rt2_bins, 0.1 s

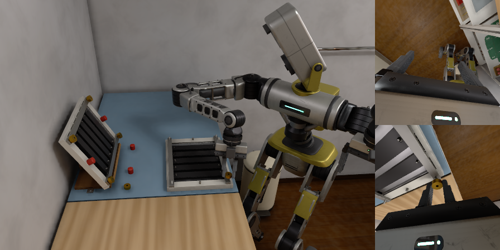R 382 -92 64, 25 15 -96, -51 86 0, 25. L 300 300 222, 0 0 -100, -7 -100 0, 110. Base. Camera 1129 361 818, -64 -56 -53, -66 75 0

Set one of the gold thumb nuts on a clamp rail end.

0 128 128 126 128 128 128 255 128 128 128 128 128 128 0 128 128 128
